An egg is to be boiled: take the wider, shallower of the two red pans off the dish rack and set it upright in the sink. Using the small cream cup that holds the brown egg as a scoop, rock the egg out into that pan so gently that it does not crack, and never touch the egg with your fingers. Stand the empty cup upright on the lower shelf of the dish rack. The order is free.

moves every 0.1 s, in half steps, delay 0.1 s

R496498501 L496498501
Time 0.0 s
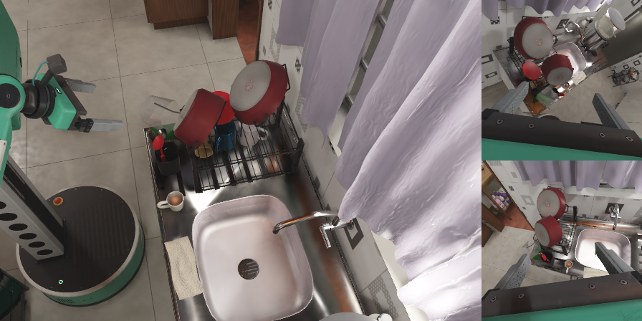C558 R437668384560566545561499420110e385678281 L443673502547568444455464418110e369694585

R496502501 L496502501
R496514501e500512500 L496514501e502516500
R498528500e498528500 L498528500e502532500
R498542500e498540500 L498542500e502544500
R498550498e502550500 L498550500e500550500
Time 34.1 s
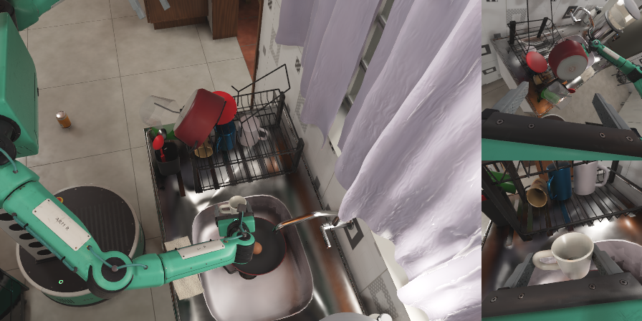C558 R505809400486548587599498517090e431748320 L443705502547568444455464418110e369726585

R483478586532506506500
R483486595521504504500
R484494601511502502500
R485500596
R487504586
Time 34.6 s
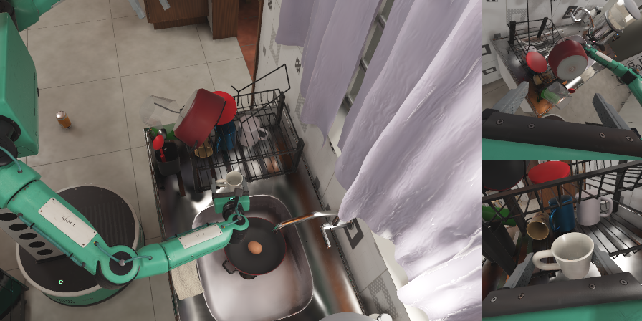C558 R501806424487529595599500514090e431756327 L443705502547568444455464418110e369726585

R488516559e515512536
R493526530
R497532507
R496532501
R498528498
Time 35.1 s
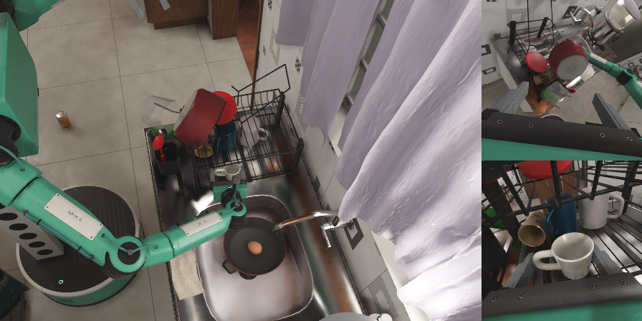C558 R500813434487529595599500514090e434760334 L443705502547568444455464418110e369726585

R498522500
R498512500
R496506499
hold
hold
R496504499499500504520
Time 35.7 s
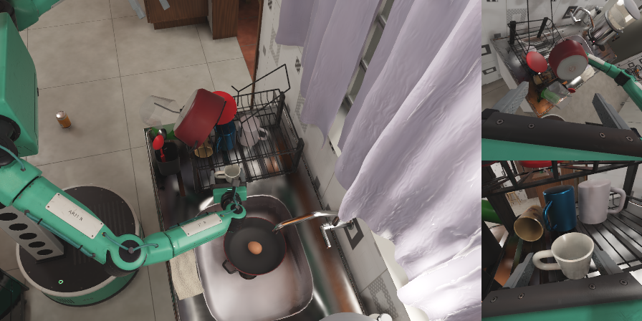C558 R500816435488529595599498514090e433763337 L443705502547568444455464418110e369726585

hold
hold
hold
hold
hold
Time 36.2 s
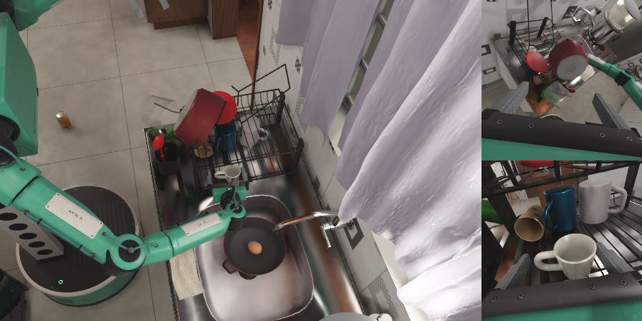C558 R499816435487530595599499514109e434763337 L443705502547568444455464418110e369726585

R501502492
R501498484
R504492469
R505484450500502502500
R505478436
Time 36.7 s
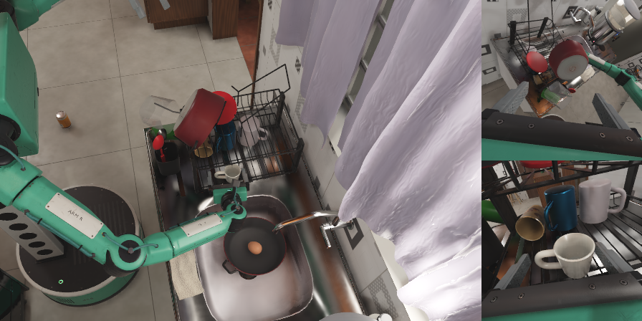C558 R500815433487530595599499514110e433762336 L443705503547568444455464419110e369726585

R501474429
R500470431
R500472433
R498478445
R498486464e498486486
